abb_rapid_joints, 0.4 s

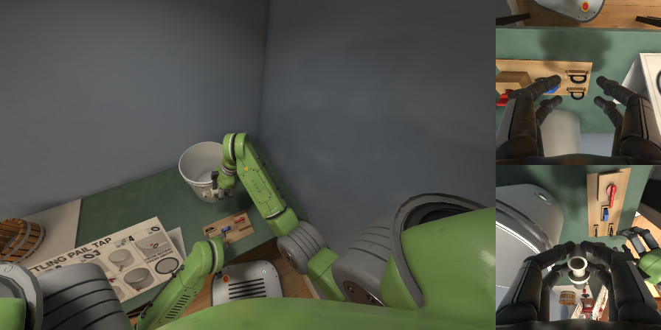R joints -27 -26 82 64 141 143 -32, 406 51 238, -1 32 -95, -99 -16 -4, 6, tips 18 -11 145, 18 11 145, -18 15 145, -18 -15 145. L joints -50 -39 9 136 120 123 109, 247 112 89, 30 10 -95, -27 96 2, 53, tips 18 34 146, 18 -34 147, -18 -34 147, -18 34 147. Torso joints 725. Base. Camera 102 -10 822, 57 -9 -81, -15 -99 0
T_ROB_R: MoveAbsJ [-27.1,-25.9,81.9,63.6,141.4,143.4,-31.5], vmax, fine, tool0;
T_ROB_R: g_MoveTo 6.1;
T_ROB_R: Set_thumb [18.4,-11.4,144.8];
T_ROB_R: Set_index [18.4,10.6,144.8];
T_ROB_R: Set_middle [-18.4,15.3,145.5];
T_ROB_R: Set_ring [-18.4,-15.5,145.5];
T_ROB_L: MoveAbsJ [-50.1,-39.2,9.4,135.9,120.3,122.8,109.3], vmax, fine, tool0;
T_ROB_L: g_MoveTo 52.7;
T_ROB_L: Set_thumb [18.4,34.3,146.4];
T_ROB_L: Set_index [18.4,-34.4,146.7];
T_ROB_L: Set_middle [-18.4,-34.4,146.7];
T_ROB_L: Set_ring [-18.4,34.4,146.7];
Set_torso [725.5];
Set_base [0.0,0.0,0.0];

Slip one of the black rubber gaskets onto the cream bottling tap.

T_ROB_R: MoveAbsJ [-29.2,-26.8,81.2,52.2,141.6,139.7,-63.4], vmax, fine, tool0;
T_ROB_R: g_MoveTo 0.0;
T_ROB_R: Set_thumb [17.9,-6.2,142.6];
T_ROB_R: Set_index [19.4,4.6,142.8];
T_ROB_R: Set_middle [-17.4,-3.6,136.9];
T_ROB_R: Set_ring [-17.4,2.5,137.6];
T_ROB_L: MoveAbsJ [-48.1,-39.3,7.4,135.7,124.6,116.6,111.2], vmax, fine, tool0;
T_ROB_L: g_MoveTo 53.1;
T_ROB_L: Set_thumb [18.4,34.1,146.3];
T_ROB_L: Set_index [18.4,-34.6,146.9];
T_ROB_L: Set_middle [-18.4,-34.5,146.9];
T_ROB_L: Set_ring [-18.4,34.6,146.9];
Set_base [0.0,-0.1,0.0];
